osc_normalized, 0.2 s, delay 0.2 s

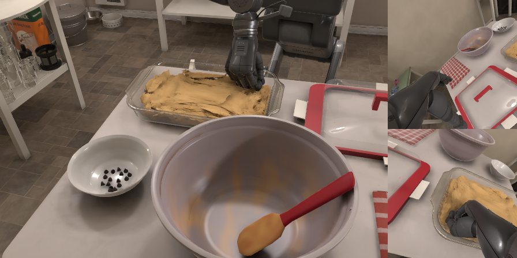R 485 11 10, -21 21 -95, 98 0 -22, 0, tips 34 67 98, 21 42 63, 5 40 64, -9 38 59, -22 37 55. L 457 400 319, 0 0 -100, -100 0 0, 96, tips 15 12 123, 21 -106 124, 4 -106 125, -13 -107 122, -28 -104 102. Base. Camera 1280 258 558, -68 -37 -64, -44 90 -6

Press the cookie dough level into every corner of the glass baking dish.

[0.001, 0.000, 0.085, 0.000, 0.000, 0.000, 1.00, 0.002, -0.006, 0.011, 0.000, 0.000, 0.000, 0.000, 0.000, 0.000, -0.001, -0.006, -0.005, 0.000, 0.000, 0.000, 0.001, -0.002, 0.000, 0.000, 0.000, 0.000, -1.00, 0.000, 0.000, 0.000, 0.000, 0.000, 0.000, 0.000, 0.000, 0.000, 0.000, 0.000, 0.000, 0.000, 0.000, 0.000, 0.000, 0.000, 0.000]
